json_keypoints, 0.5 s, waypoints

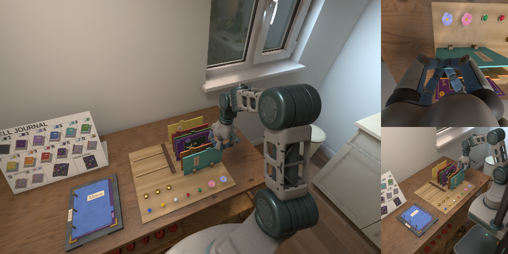R 488 -179 152, 0 6 -100, 66 75 4, 5, tips 0 -11 156, 11 0 157, 0 13 156, -13 0 156. Base. Camera 18 135 797, 69 -24 -69, -33 -94 0
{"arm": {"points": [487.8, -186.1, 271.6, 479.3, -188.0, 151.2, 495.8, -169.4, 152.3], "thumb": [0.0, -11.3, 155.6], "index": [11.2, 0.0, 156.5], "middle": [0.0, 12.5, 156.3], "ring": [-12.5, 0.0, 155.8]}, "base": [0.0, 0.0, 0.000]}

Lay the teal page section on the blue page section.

{"arm": {"points": [483.9, -117.8, 310.4, 477.0, -117.9, 190.2, 490.3, -103.0, 191.1], "thumb": [0.0, 9.3, 141.8], "index": [-21.7, 0.0, 131.3], "middle": [0.0, -21.0, 131.0], "ring": [19.4, 0.0, 131.8]}}
